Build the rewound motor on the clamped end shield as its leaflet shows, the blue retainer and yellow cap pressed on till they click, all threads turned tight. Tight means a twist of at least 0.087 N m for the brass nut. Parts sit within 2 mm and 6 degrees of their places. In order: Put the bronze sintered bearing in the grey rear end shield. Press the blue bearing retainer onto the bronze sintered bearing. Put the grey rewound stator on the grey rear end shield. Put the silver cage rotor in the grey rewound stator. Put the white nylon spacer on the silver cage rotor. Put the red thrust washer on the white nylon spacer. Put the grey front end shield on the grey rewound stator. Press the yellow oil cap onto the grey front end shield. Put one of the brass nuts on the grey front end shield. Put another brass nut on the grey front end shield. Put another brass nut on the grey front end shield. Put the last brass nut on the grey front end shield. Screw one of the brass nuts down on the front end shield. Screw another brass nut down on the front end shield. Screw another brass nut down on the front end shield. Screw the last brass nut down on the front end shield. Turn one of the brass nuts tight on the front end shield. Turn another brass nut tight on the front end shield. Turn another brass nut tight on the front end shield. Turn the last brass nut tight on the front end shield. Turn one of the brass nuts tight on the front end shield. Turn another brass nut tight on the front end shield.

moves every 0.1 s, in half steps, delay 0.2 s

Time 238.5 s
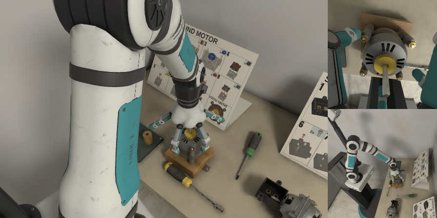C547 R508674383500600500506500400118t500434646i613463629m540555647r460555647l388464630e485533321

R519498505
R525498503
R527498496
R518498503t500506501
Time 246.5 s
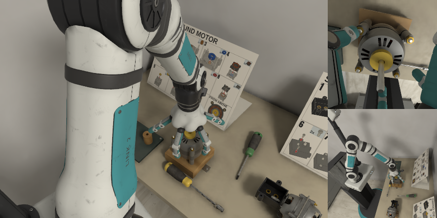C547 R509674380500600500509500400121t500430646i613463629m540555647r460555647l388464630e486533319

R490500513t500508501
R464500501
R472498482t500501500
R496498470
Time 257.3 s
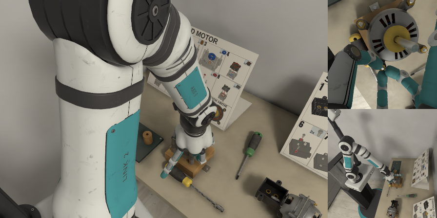C547 R511676371498597523588512453008t500489633i612464630m507509633r492510634l387463629e486529309

Ri499501501m497496495l503501502
Rt500503497i498501502m498497496r503497498l503501503
Rt500503497r503497498l503501502
Rt500504497i499500501m497497497l505502504
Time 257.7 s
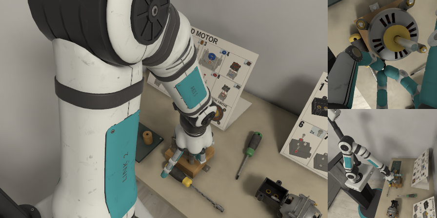C547 R511676371498597523588512453006t500489633i611464631m507509633r493509632l389464631e486529309

R500500497500516503500t500505496i499500501r503497497
R500500497499542508500i498500501m496496496r504496497l504501503
R499500498500558513500t500506496
R499500498499562514500t500506495i499501501m495495495r503495496l502501502
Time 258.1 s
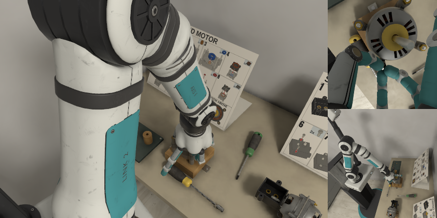C547 R511676371499597523582514445006t500489633i609464633m507508633r493509632l394466635e486529309

R502500499499562514500t500507495i496502503r503495496l502501502
R502500499500560516500t500507494
R499500498500544510500t500503497i499500501m497498498r502498498l501500500
R499500498501520504500t500500499i503499498m500500501r501500500l499499499
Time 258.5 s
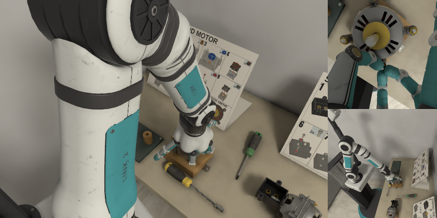C547 R511676371499597522547520414005t500489633i605466636m508508633r494509632l396466637e486529309

Rt500499500m500501500r500501500
R502500499500500500500t500499500m501501500r499501500
Rt500498500m501502500r499502500
Rt500498500m501502500r499502500
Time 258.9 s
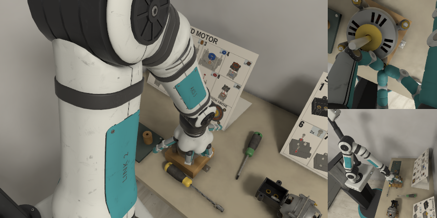C547 R511676371499597523533522408006t500489633i607465635m508508633r494509632l396466636e486529309

R500498497t500498500m501502500
Ri502499498l497500498
R499498498501476494500m500501500
R499498498501436486500i502499498
R500498497502414480500i503499498r499500500l497499497
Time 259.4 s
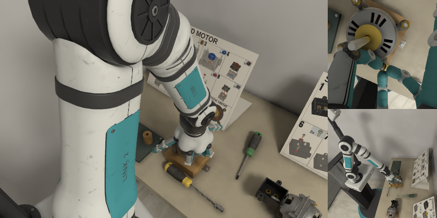C547 R511676371499597523535522409011t500486633i608465634m509511633r493511632l394465635e486529309

R500498497501408479500i504499496m499500500l494498495
R500498497500432484500t500504500m497498500r502497501
R500498497502470493500t500505500m496496500
R500500497502494499500t500505500r503496500
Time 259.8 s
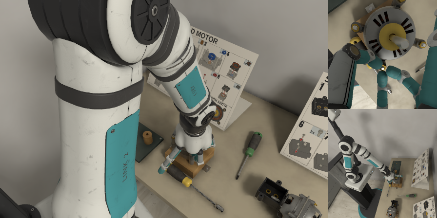C547 R511676371499597522584513448011t500486633i610464631m509511633r492511632l389464631e486529309

Rt500500499m497496500r500500499
Rt500504497i503499497m498497497r503496497l501500501
Ri502499498r503496496l502500502
hold
Ri502500499l502501502
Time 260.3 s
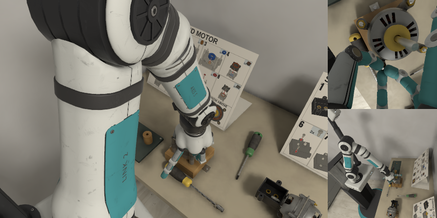C547 R511676371499597523588512454006t500489633i609465633m507508633r493509633l387464629e486529309

Rt500504497i501500499m497498497l502501502
Rt500505497
Ri499500501m497497497r504495496l502501501
Rt500506496i497501502m496497496r504494495l502500501
Rm496496496l502500501
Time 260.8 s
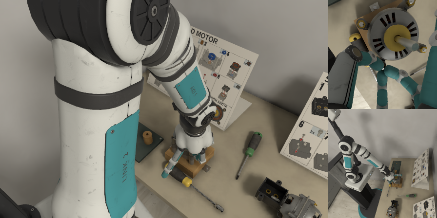C547 R511676371499597523588512454006t500490633i609465633m507508633r493510633l390464632e486529309

Rt500507495l504501503
Ri497501502m495495495r505493494l504502504
hold
Rt500508494i497501502r505492493l503501502
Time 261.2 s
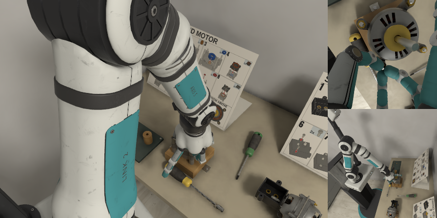C547 R511676371499597523588512454006t500490633i606466635m507508633r493510633l393465634e486529309

Ri497501502m494494494l499500499
Rt500509493r506491492l499500499
Rr506492493l502500501
Rt500510492i498500502m494493493
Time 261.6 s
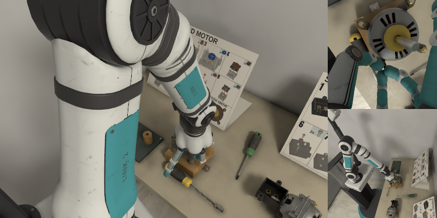C547 R511676371499597523588512454006t500490632i602467637m507508633r493509633l397467637e486529309

Rm493493493r507491492l504501502
Rt500511491i498501502m493492492l503501502
hold
Rt500512490r508490490l502501502
Rm492491491l502501502
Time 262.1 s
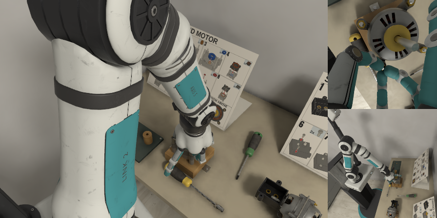C547 R511676371499597523588512454006t500490632i600468640m507508633r493509633l400467639e486529309

hold
Rt500513489m492490490r509489489
R500500497
Rt500514488i499500500m491490489r509488488
hold
Rt500515487i498500501m491489489
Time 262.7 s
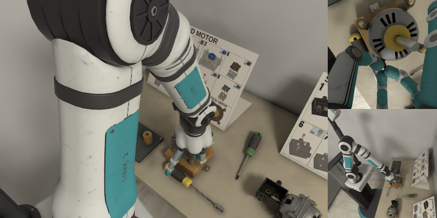C547 R511676371499597523588512454006t500490633i599468640m507508633r493509633l402468641e486529309

Rt500515486i496501502m491489488r510487487
hold
R500500497500518503500t500516485i496501502m490488487r511486486l501500500
R500500497499542508500t500517485i497501502
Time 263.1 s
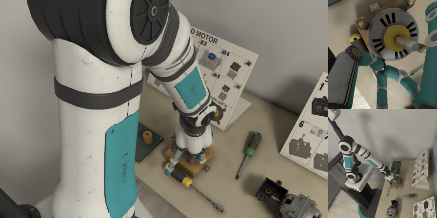C547 R511676371499597523588512454006t500490633i596469642m507508633r493509633l402468641e486529309

R500500497499558514500t500517484i497501502m490487486r511486485l502501501
R500500497500562516500t500518483i497501501l504501502
R500500497500562516500m489487486r512485484l505502502
R500500497499562514500
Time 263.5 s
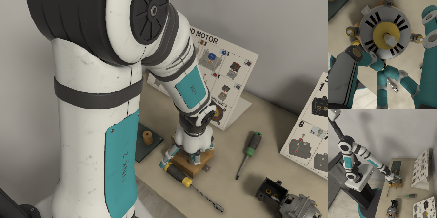C547 R511676371499597522567517428005t500490633i592470644m506508632r493509633l404469642e485529309

R500500497499546511500t500518482i499501501l504501502
hold
R499500498500504500500
hold
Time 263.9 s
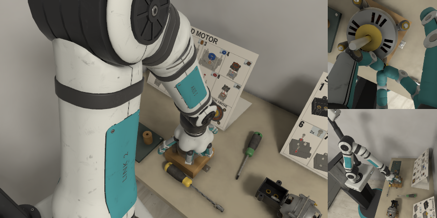C547 R512676371498597522533522408005t500490633i590471644m506508632r492509633l409471644e486529309

hold
Rt500518483m491487488r512486484
Rt500509492m495494494r506493493
Rt500499500m500499500r500499500
Rm500501500r500501500
Rt500499500m501501500r499501500
Rt500499500m501502500r499502500
Rt500498500m501502500r498502500
Rt500497500m501503500r498503501
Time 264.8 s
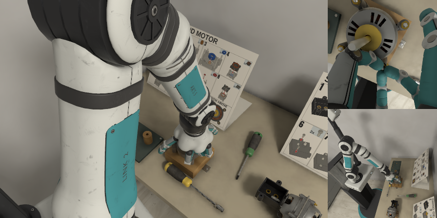C547 R511676371499597522533521408007t500489633i589471645m507509632r492509633l411471645e486529309

Rt500498500m501501500r498503501
R500498497501474494500i508497496r500501500l492498496
R500498497501436486500
R500498497502414480500i512496492l487496492
R500498497502410480500t500501500i516495488m500501501r501500500l482494487
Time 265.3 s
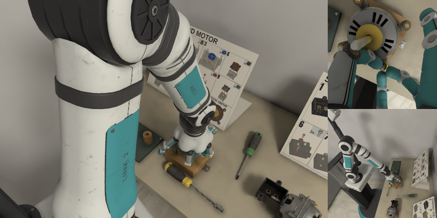C547 R511676371499597522541521411013t500486633i591471644m508511632r490512633l409470644e486529309

R500498497501432486500t500504500i515495488m498498501r503497500
R502500499501470492500t500505500m497497501r504496500
R500500497500494497500t500505500m497496500r504495500l497499497
Rt500500499m496495499r501499499
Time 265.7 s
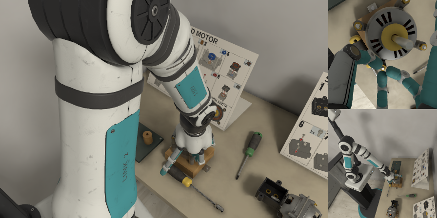C547 R511676371498597522586513451011t500488633i608465633m508511633r492511633l390464632e486529309

R500500497t500504497i500500501m497497497r503496496
Ri497501503m498497496l501500500
R499500498i495501504
Rt500504497i498501502l501500500
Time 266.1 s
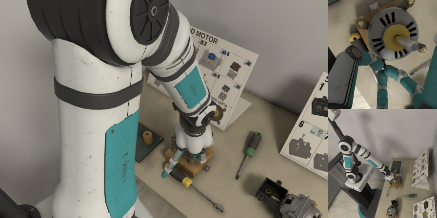C547 R512676371499597522588512454006t500489633i613463629m506508634r493509634l389464631e486529309

Rt500504497i501500499m497497497r503495496
Rt500505497l498499498
Rt500505496i501500499m497496496r503494495l497499498
hold
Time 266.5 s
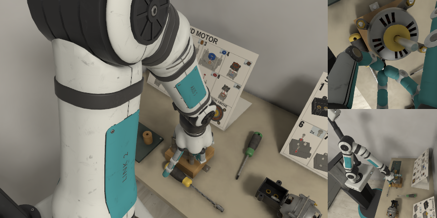C547 R511676371499597522588512453006t500490633i607465634m507509633r493510634l395466636e485529309

Rt500506495i501499499m496495496r504493494l498500498
hold
Rt500507494m495495495l502501501
Rt500508494m495494495r505492493l504501503
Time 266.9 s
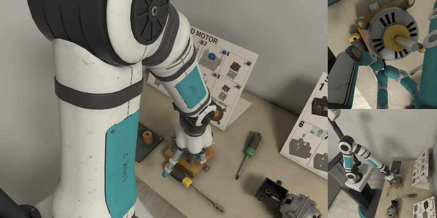C547 R511676371499597522588512453006t500490633i605466636m507509633r493510634l393465634e486529309

Ri501500499l505501504
hold
Rt500509493m494493494r505491492l503501502
hold
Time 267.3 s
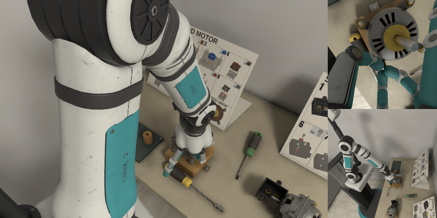C547 R511676371499597522588512453006t500490633i605466636m507509633r493510634l397466637e486529309

Rt500510492i502500499m494492493r506490491l502501501
hold
Rt500511491m493492492r507489490l502501501
hold
Rt500512490i499500500m492491491r507488489l502501501
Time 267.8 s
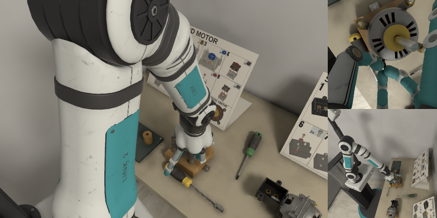C547 R511676371499597522588512453006t500490633i604466637m507508633r493510633l400467639e485529309

hold
Rt500513489i497501502m492490490r507487488l502500501
Ri494502504r508487488l502500501
Rt500514488i493502504m491490489r508486487
Rm491489489l502501501
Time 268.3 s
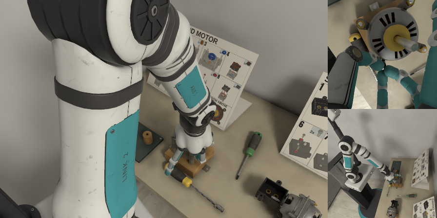C547 R511676371499597522588512453006t500490633i603467637m507509633r493510633l403468641e485529309

Rt500515487i496501502r508486486l502501502
Rt500515486i497501502m490489488r509485486
hold
Rt500516485i497501502m490488487r509484485l502501501
R500500497501516504500
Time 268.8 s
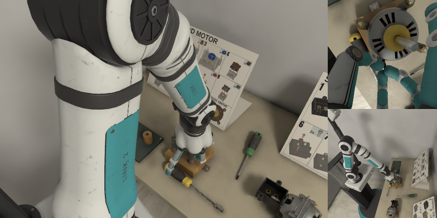C547 R511676371499597522588512453006t500490633i595469642m507509633r493510633l405469642e485529309

R500500497500542510500t500517484i498501501m489487486r510484484l502501501
R499500498499558514500
R499500498499562514500t500518483i498500501m488487485r509482483l502501501
R499500498499562514500
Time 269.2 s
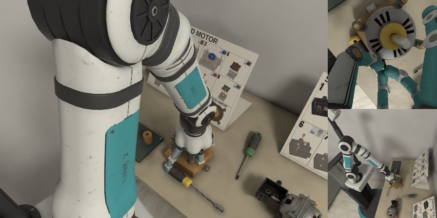C547 R511676371499597523579515441006t500490633i593470644m507508633r494510633l407470643e486529309

R499500498499562514500t500518482i498500501r510485485l503501501
R499500498500546510500
R499500498501520504500
hold
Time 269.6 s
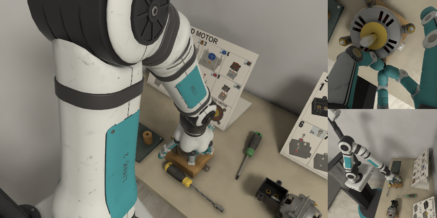C547 R512676371499598522542520411005t500490633i591470644m507508633r495509633l409471644e485529309

hold
R500498497
hold
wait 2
Rt500516485m490490489r508488489
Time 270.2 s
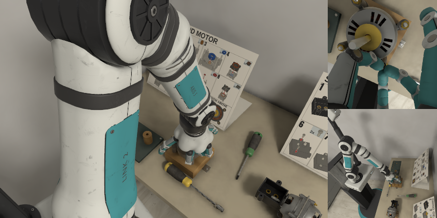C547 R512676371499597522534521408005t500490633i590470645m507508633r495509633l411471645e485529309

Rt500507495m496496496r503495496
Rt500499500m500501500r500500501
Rr500501500
Rt500499500m501501500r499501500
Rt500498500m501502500r499502500
Rt500497500m501502500r499502500
Rt500497500i501500499l498499499
Ri512496493l489496494
Ri513496492m500501500r499500500l484495491
R499498498500496500500t500500499i513496492l487496492
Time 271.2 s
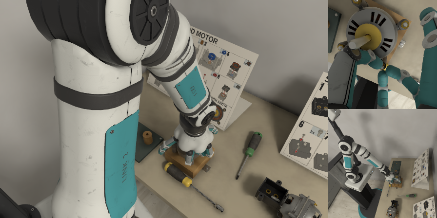C547 R511676371499597522533521408011t500486633i590470645m509510633r493512633l411471645e485529309

R500500500501466492500i511497492l488496491
R500500500502428483500i509497493m499501500l491497493
R499500498502410480500i507498494l493498494
R500500497502412480500t500501500m499499500r501498500
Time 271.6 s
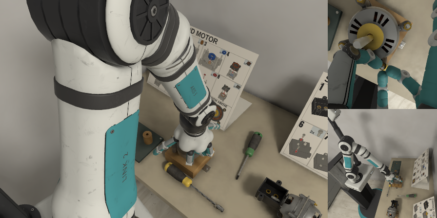C547 R511676371499597522544521413012t500486633i606466635m509511633r492512633l394466635e485529309

R500498497501444486500t500505500m497496500r503495500l498499498
R500498497l499499499
R500498497500498500500t500505500m497495499r501499499
Rt500502498m498497497r503497496
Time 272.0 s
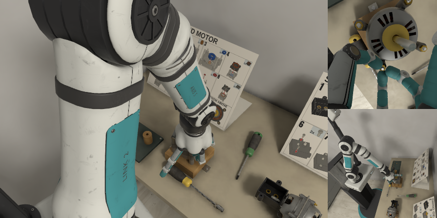C547 R511676371499597523587512452009t500488633i612464630m507510633r493510634l387464629e486529309

Rt500504497i498501502m497497496r504496496l502501502
Ri496501503
Rt500504497i496501504l503501503
Rt500505496i496501503m497497497r504495496l503501503
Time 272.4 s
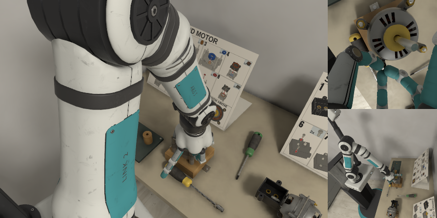C547 R511676371499597522588512453006t500490633i612464630m507509633r493509634l388464630e486529309

Ri496501503m496496497
Rt500506495m496496496
Ri498501502r505494495l502500501
hold
Rt500507494i498501502m495495495r505493494l501500501
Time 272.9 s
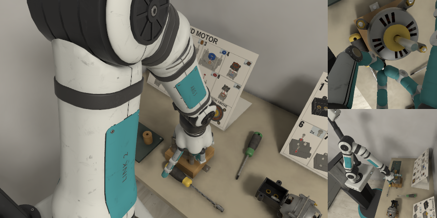C547 R511676371499597522588512453006t500490633i606466635m507509633r493509634l391465633e486529309

Rt500508493m495494495r506493494l504502503
hold
Rt500509492m494494494r506492493l503501502
Ri499500500m494493494l503501502
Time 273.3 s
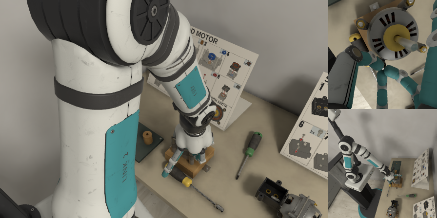C547 R511676371499597522588512453006t500490633i604466637m507509633r493509634l393465634e486529309

Rt500510491m494493493r507491492l503501502
Ri498500501l503501502
Rt500511490i497501502m493492492l502501502
Rr508490491l502501501
Rt500512490i497501502m493491492l502501501
Rt500512488m492491491r508489490l502500501
Rt500513488i498501502l502500501
Ri497501502m492490491
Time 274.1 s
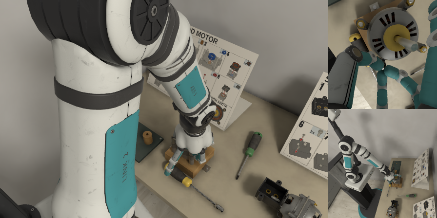C547 R511676371499597522588512453006t500490633i599468640m507509633r493509634l401468640e485529309

Rt500514487i497501502m492490490r509488489l503501502
Rm491490490
Rt500515486i498501501m491489489r509487488
Rr510487488l502501501
hold
Rt500516484i498500501m490488488r510486487
hold
Rt500517483i498501501m490488487r511486486l501500501
R499500498500502500500
R500500497499524506500t500518482i498501501m489487486r511485485l503501501
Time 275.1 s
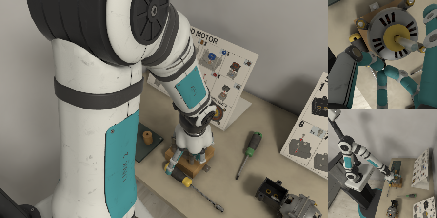C547 R511676371499597522588512453006t500490633i594469643m507509633r493509634l406470643e486529309

R500500497500548513500
R500500500501560514500t500519481i498500501r511484484l502501501
R500500500499562514500t500519480i498501501m487486485r509485486l501500501
R500500500499562514500
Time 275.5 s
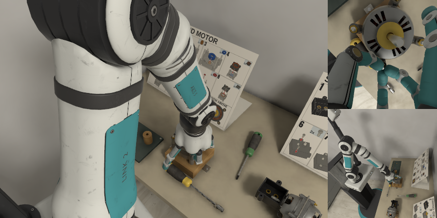C547 R511676371498597523573516434005t500490633i592470644m508508633r495508633l409470644e486529309

R502500499500560513500
R502500499500538510500
R500500500501514504500
hold
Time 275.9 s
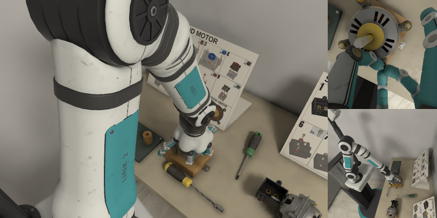C547 R511676371499597523536521409005t500490633i591471645m508508633r494508633l410470645e485529309

Rt500520478i499500501m487487485r509486487l501501500
R500498497
hold
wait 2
Rt500518480i500500499m488488487r508487489
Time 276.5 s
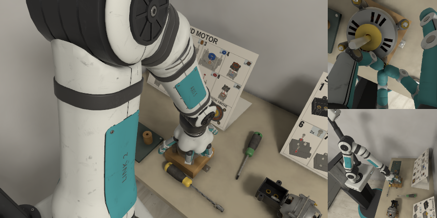C547 R511676371499597523533522408005t500490634i590471645m508508633r494508633l411471645e485529309

Rt500509492m494494495r504494496
Rt500499500i501500500m500499500r501500500
Ri501500500m500501500r500501500
Rt500499500m501501500r499501500
Rt500499500m501502500r499502500
Rt500497500i504499498m501502500r499502500l496499498
Ri513495492m500503500r498502500l486495492
Rt500498499i513495492l484495491
Ri513495491l485495490
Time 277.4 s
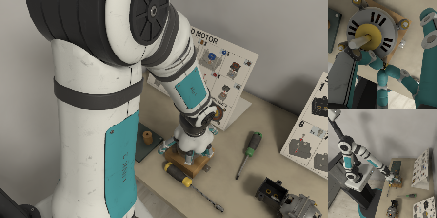C547 R511676371499597523533522408009t500487634i591471645m509509633r493510633l410471645e485529309

Ri511496491l490496492
R500500500499472493500i509497493l493497494
R500500500500432484500
R502500499502412480500l497499498
